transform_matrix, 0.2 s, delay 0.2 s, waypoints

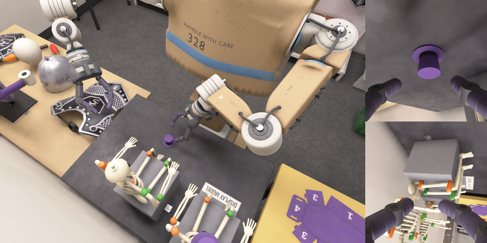R 418 -223 271, 40 64 -65, -91 35 -22, 28, tips 0 -22 146, 0 22 146. L 281 -42 70, 43 -40 -81, 68 73 0, 56, tips 0 36 146, 0 -37 147. Base. Camera 610 195 832, -43 -27 -86, -52 85 0
right matrix: -0.084 -0.912 0.401 0.418 -0.681 0.346 0.645 -0.223 -0.727 -0.219 -0.651 0.271; gripper: 0.028; thumb: 0.000 -0.022 0.146; index: 0.000 0.022 0.146
left matrix: -0.594 0.680 0.430 0.281 0.548 0.733 -0.403 -0.042 -0.589 -0.003 -0.808 0.070; gripper: 0.056; thumb: 0.000 0.036 0.146; index: 0.000 -0.037 0.147
base: 0.000 0.000 0.000

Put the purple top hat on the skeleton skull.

right matrix: -0.337 -0.849 0.407 0.380 -0.546 0.529 0.650 -0.242 -0.767 -0.003 -0.641 0.250; thumb: 0.000 -0.023 0.146
left matrix: -0.594 0.680 0.430 0.282 0.548 0.734 -0.402 -0.041 -0.589 -0.003 -0.808 0.070
base: 0.000 0.001 0.001
